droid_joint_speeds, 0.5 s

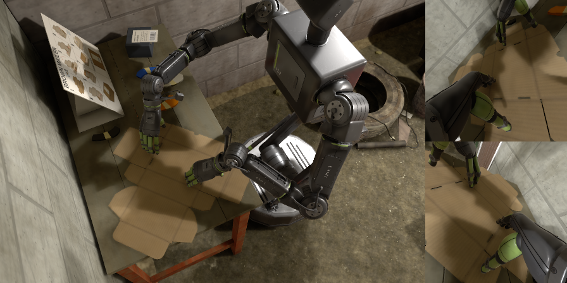R joints 50 30 -47 83 68 -68 -19, 549 -113 838, -4 2 -100, 58 81 -1, 96, tips 15 -12 123, 21 106 124, 4 106 125, -13 107 122, -28 104 102. L joints 29 30 -39 118 30 -83 29, 452 100 834, -3 -4 -100, -93 37 1, 96, tips 15 12 123, 21 -106 124, 4 -106 125, -13 -107 122, -28 -104 102. Torso joints 396. Base. Camera 613 589 1995, -18 -45 -87, -91 41 -2

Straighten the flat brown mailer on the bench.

[-0.06, -0.02, -0.01, -0.07, -0.02, 0.08, -0.07, 0.00, 0.000, 0.000, 0.000, 0.000, 0.000, 0.000, 0.000, 0.000, 0.000, 0.000, 0.000, 0.000, 0.000, 0.000, 0.000, -0.07, 0.00, -0.03, -0.07, -0.07, 0.13, -0.01, 0.00, 0.000, 0.000, 0.000, 0.000, 0.000, 0.000, 0.000, 0.000, 0.000, 0.000, 0.000, 0.000, 0.000, 0.000, 0.000, 0.000, 0.000, 0.000, 0.000]
